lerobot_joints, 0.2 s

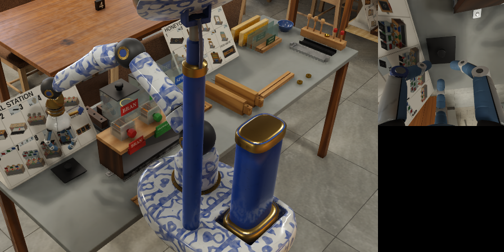R joints 5 55 35 81 -36 55 -102, 586 156 142, 0 -1 -100, -78 62 -1, 44, tips 0 -30 147, 25 14 146, -26 15 147. Torso joints 586. Base. Camera -711 868 1342, 53 -58 -62, -73 -69 1
{"j1.pos": 4.9, "j2.pos": 55.1, "j3.pos": 35.2, "j4.pos": 81.1, "j5.pos": -35.8, "j6.pos": 55.2, "j7.pos": -102.2, "grip.pos": 31, "thumb_x.pos": 0.0, "thumb_y.pos": -29.9, "thumb_z.pos": 146.6, "index_x.pos": 25.4, "index_y.pos": 14.5, "index_z.pos": 146.3, "middle_x.pos": -26.3, "middle_y.pos": 14.8, "middle_z.pos": 146.8, "t1.pos": 585.7, "forward.pos": 0.0, "left.pos": 0.0, "turn_left.pos": 0.0}

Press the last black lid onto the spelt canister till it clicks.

{"j1.pos": 4.4, "j2.pos": 58.6, "j3.pos": 34.1, "j4.pos": 81.7, "j5.pos": -38.7, "j6.pos": 51.0, "j7.pos": -105.0, "grip.pos": 31, "thumb_x.pos": 0.0, "thumb_y.pos": -30.1, "thumb_z.pos": 146.7, "index_x.pos": 25.5, "index_y.pos": 14.4, "index_z.pos": 145.8, "middle_x.pos": -26.4, "middle_y.pos": 14.7, "middle_z.pos": 146.7, "t1.pos": 585.8, "forward.pos": 0.0, "left.pos": 0.1, "turn_left.pos": 0.0}
